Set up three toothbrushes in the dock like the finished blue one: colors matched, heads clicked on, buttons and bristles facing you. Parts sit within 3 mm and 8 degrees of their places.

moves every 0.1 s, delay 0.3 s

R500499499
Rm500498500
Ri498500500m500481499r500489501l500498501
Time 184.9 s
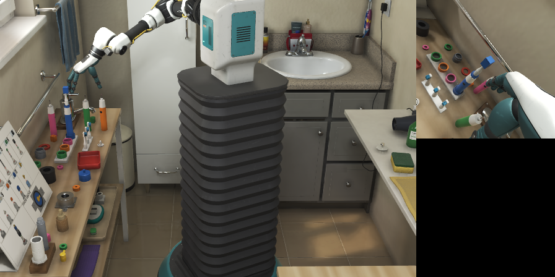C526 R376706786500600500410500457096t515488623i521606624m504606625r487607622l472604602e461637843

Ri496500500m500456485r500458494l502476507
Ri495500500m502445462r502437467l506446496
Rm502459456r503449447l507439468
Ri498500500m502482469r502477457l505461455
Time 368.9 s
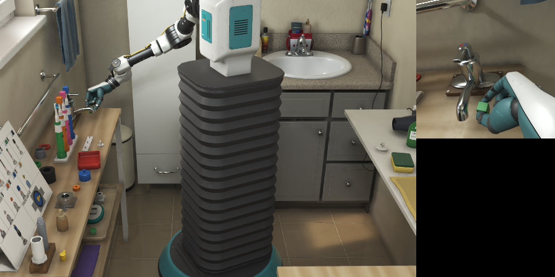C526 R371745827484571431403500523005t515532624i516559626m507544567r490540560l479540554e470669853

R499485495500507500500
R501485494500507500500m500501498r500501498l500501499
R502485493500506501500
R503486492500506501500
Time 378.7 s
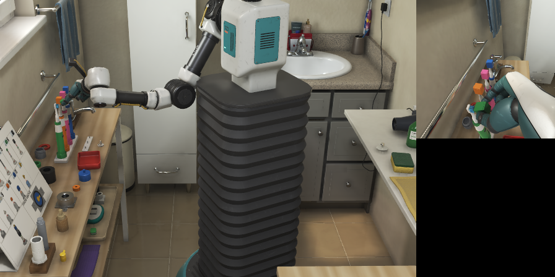C526 R371694727428569499499501600006t515531624i516559625m507545563r489543556l478542551e477687726

hold
R501496501501492498500
R500494501501484495500
R500492502502476492500
R500491503503471490500
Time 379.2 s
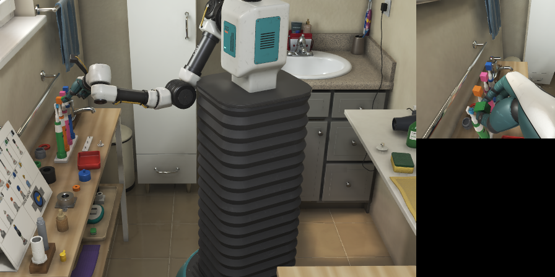C526 R372692726428569499499501600006t515531624i516559625m507545563r489543556l478542551e477687725

R499490502505469490500
R499490501506469490500
R499491501507468490500
R498491500508468491500
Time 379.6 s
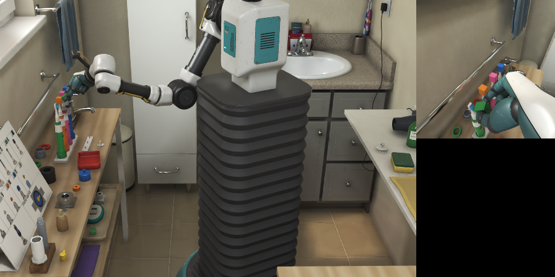C526 R371690727440577479467500594006t515531624i516559625m507545563r489543556l478542551e478690732

R497492500509468493500
R497493499510468494500
R496495499510468495500
R495498498511469496500
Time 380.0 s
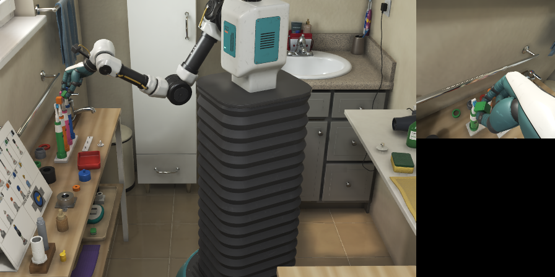C526 R371687727468588465424499565006t515531624i516559625m507545563r489543556l478542551e470689746

R494499498511469497500
R494499497511469499500
R495500497511468500500
R495501497512468502500
